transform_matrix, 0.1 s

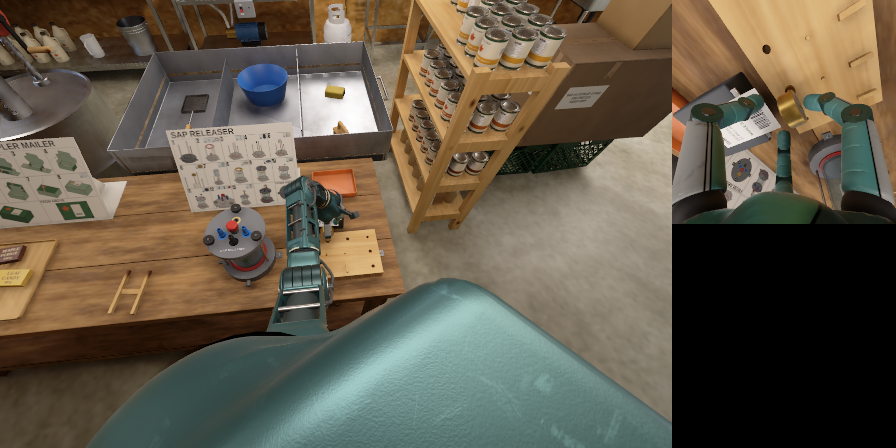R 436 -377 108, 0 0 -100, 17 99 0, 54, tips 0 -36 152, 30 18 152, -30 17 152. Base. Head -46 57. Camera 79 -50 880, 37 -39 -84, -72 -69 0
matrix: -0.985 0.170 -0.001 0.436 0.170 0.985 -0.003 -0.377 0.001 -0.003 -1.000 0.108; gripper: 0.054; thumb: 0.000 -0.036 0.152; index: 0.030 0.018 0.152; middle: -0.030 0.017 0.152
base: 0.000 0.000 0.000
head: -0.804 1.001

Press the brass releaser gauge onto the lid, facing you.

matrix: -0.985 0.170 0.000 0.435 0.170 0.985 -0.004 -0.377 -0.001 -0.004 -1.000 0.104; middle: -0.031 0.018 0.152
